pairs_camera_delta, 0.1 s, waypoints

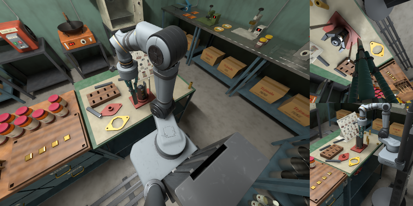R -140 -79 668, -2 55 83, 56 70 -45, 20. Base. Camera 746, 0 -55 -83

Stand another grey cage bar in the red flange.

position x=+55 y=-33 z=+31 rotation rx=+0.5 ry=-1.0 rz=-1.6 grip=-11 | base forward=+0 left=+0 turn_left=+0.0
